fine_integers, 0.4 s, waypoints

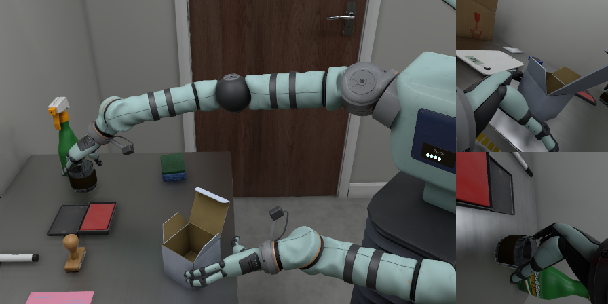R 537 -774 66, -10 -45 -89, 97 -24 1, 57, tips 13 -8 104, 13 86 105, 5 37 63. L 515 -308 48, 2 -93 -38, -100 -2 0, 81, tips 12 31 89, 18 -110 90, 3 -110 91. Camera 950 167 687, -61 -60 -52, -69 72 -1
53706,-77433,6607,22009,17134,-5317,5707,1315,-814,10404,1292,8642,10473,494,3664,6271,51490,-30833,4847,15070,-14724,10151,8060,1234,3127,8921,1778,-11038,8981,328,-11041,9086

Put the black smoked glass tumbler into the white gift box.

53647,-77391,6242,22010,17140,-5315,4850,1315,-314,10504,1295,7951,10569,484,3674,6302,51497,-30837,4840,15073,-14723,10149,8060,1247,3118,8950,1769,-10997,9028,337,-11019,9141
